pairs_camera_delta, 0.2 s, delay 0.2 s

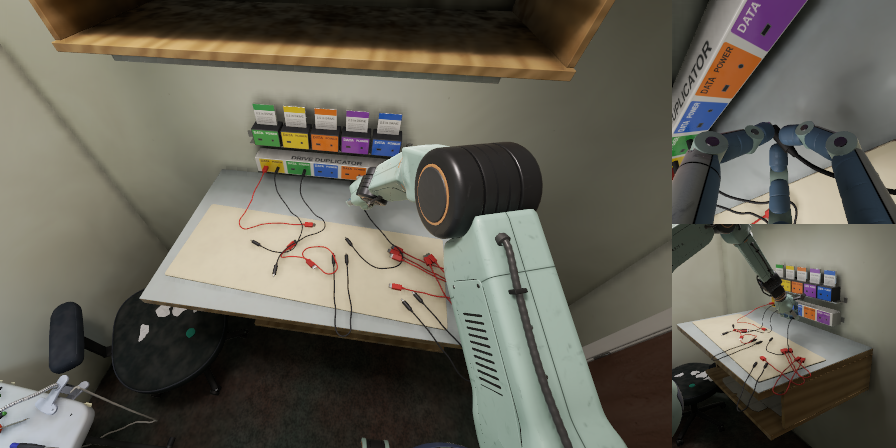R 76 -90 906, -9 -1 100, 10 99 2, 11, tips 0 -19 147, 9 -2 142, -12 0 144. Base. Head 8 50. Camera 1554, 0 -64 -77

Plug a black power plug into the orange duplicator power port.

position x=-2 y=-30 z=+29 rotation rx=+2.9 ry=+9.5 rz=+10.2 grip=-1 thumb thumb_x=+0 thumb_y=+0 thumb_z=+0 index index_x=-19 index_y=-2 index_z=-11 middle middle_x=+21 middle_y=-4 middle_z=-12 | base forward=+0 left=+0 turn_left=+0.0
